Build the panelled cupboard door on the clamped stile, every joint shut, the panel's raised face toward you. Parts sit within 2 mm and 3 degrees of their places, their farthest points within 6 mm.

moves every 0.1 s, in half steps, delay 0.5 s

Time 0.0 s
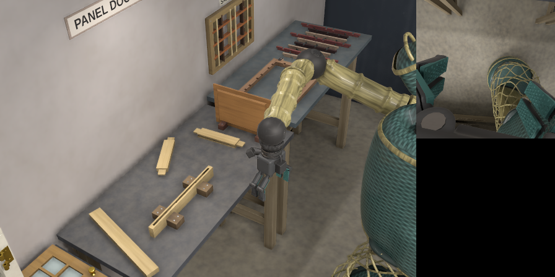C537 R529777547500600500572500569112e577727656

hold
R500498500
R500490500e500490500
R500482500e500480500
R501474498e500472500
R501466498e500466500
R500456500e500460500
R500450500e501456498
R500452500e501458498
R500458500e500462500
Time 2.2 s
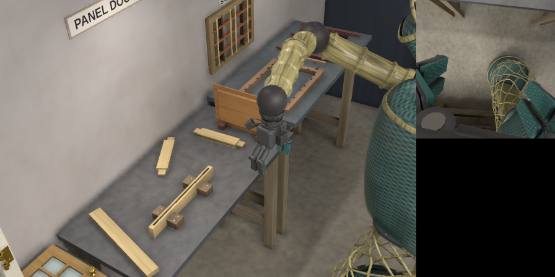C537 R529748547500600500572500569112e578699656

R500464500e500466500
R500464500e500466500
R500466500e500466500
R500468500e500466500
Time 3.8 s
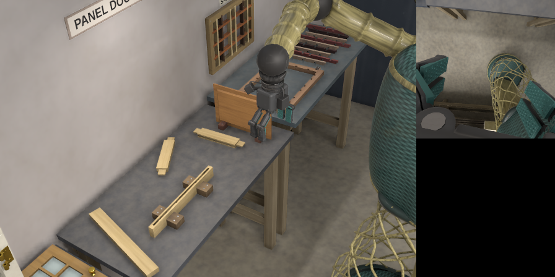C537 R529716547500600500572500569112e578667656

hold
hold
B500500501
B501500506
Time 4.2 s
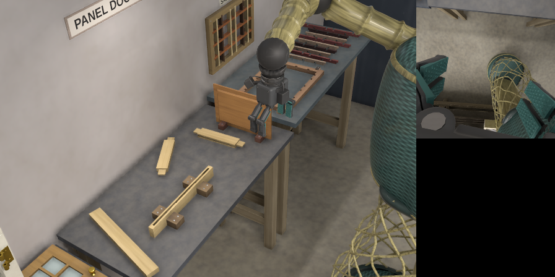C537 R529712547500600500572500569112e577662656

B503500515
B504500524
R498500499 B505500532
R500500497 B507500539
B509500547
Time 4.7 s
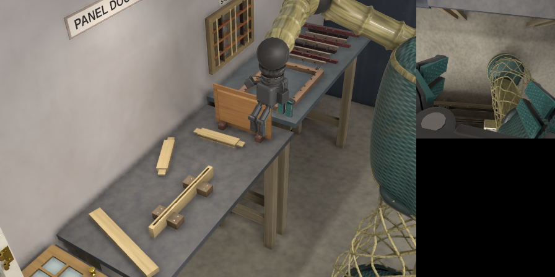C537 R529712547500600500572500569112e577662656

B510500554
R498500499 B510501561
B511501566
B513501569
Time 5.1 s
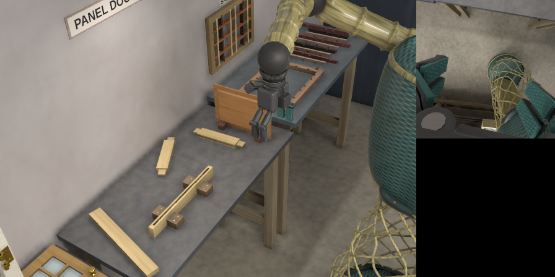C537 R529712539500600500568500574112e570662652

B514501574
R500500500 B514501578
B514501580
B514501580
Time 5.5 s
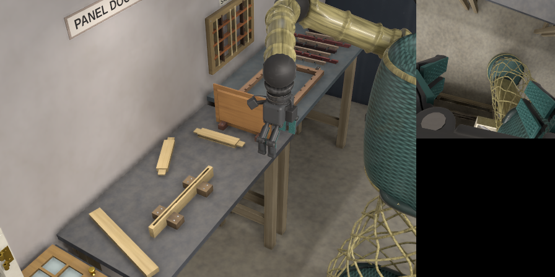C537 R531712521500600500555500584112e553662638

B514501581
B514501580
B514501579
B514501576
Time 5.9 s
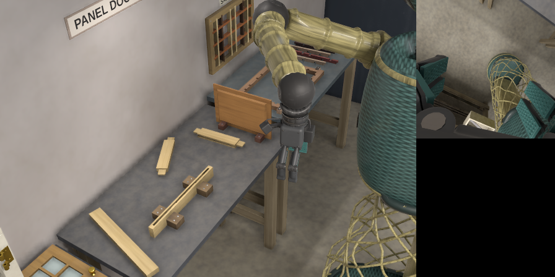C537 R538712496500600500534500594112e533662615

B513501573
B512501568
B511501563
B510501557
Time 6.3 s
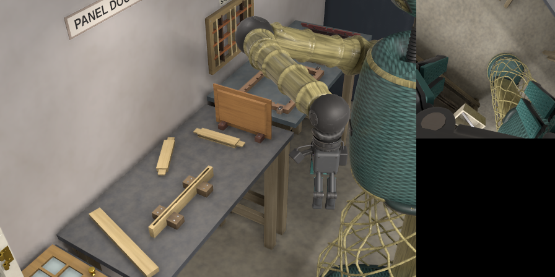C537 R553712472500600500510500599112e519662586

B509501551
R499500502 B508501544
B507501536
B505501527
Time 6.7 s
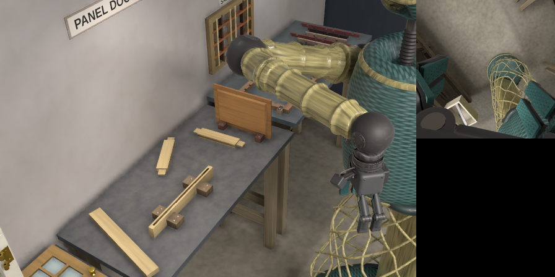C537 R571712453500600500487500599112e512662557

B503501519
R500498503 B502500512
hold
hold
